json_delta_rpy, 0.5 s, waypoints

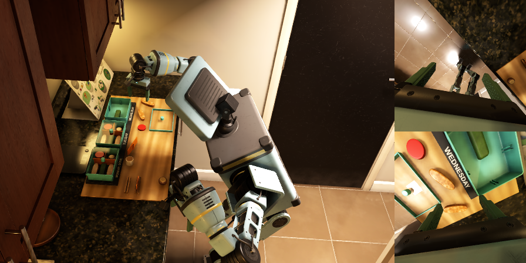R 434 -539 88, 1 0 -100, 87 -50 1, 86. L 343 318 208, 0 0 -100, 35 -94 0, 110. Base. Camera 518 1207 1446, -17 -72 -67, -98 18 6

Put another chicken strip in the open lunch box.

{"right": {"position": {"x": -48.1, "y": -28.2, "z": -28.0}, "rotation": {"roll": 0.3, "pitch": 0.6, "yaw": -6.9}, "grip": 0.84}, "left": {"position": {"x": 0.1, "y": 0.3, "z": 0.2}}, "base": {"forward": -0.1, "left": 0.0, "turn_left": 0.0}}
